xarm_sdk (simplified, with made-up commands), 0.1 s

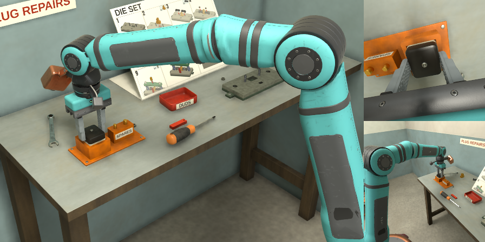R 679 398 65, 0 0 -100, -14 99 0, 51. Base. Camera -375 789 801, 71 -46 -54, -54 -84 0
arm.set_servo_cartesian([679.0, 397.8, 64.6, -179.9, -0.1, -172.2])
arm.set_gripper_position(394)
base.move(0.0, 0.0, 0.0)

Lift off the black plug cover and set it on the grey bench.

arm.set_servo_cartesian([679.3, 397.8, 79.3, -179.9, -0.1, -172.2])
arm.set_gripper_position(378)
base.move(0.0, 0.1, 0.0)
